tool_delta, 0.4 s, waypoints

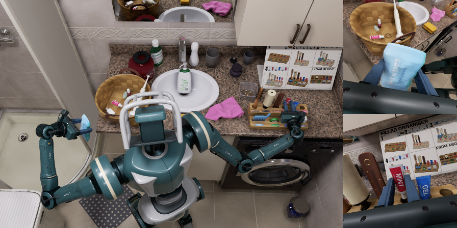R 598 1318 910, 2 6 100, 100 1 -2, 23. L -439 1240 736, 60 62 50, 64 0 -77, 61. Base. Camera 2327, -2 84 54, 100 2 0

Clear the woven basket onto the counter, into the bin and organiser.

R494501499500500500496 L500500500499500501498 B500500500
